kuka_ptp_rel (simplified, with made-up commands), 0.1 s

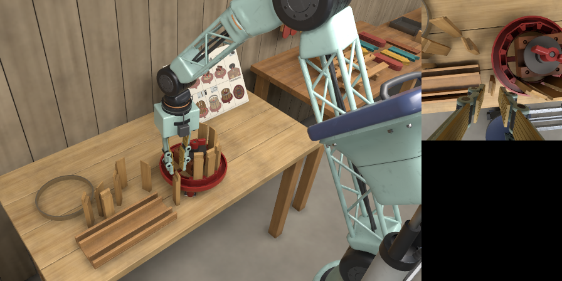R joints -10 25 114 0 41 24, 679 119 195, 0 0 -100, -24 -97 0, 32. Torso joints 23. Base. Camera -66 687 1096, 55 -53 -64, -66 -75 6

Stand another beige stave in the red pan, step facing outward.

PTP_REL {A1 0.02, A2 0.79, A3 0.19, A4 -0.09, A5 -0.92, A6 0.23}
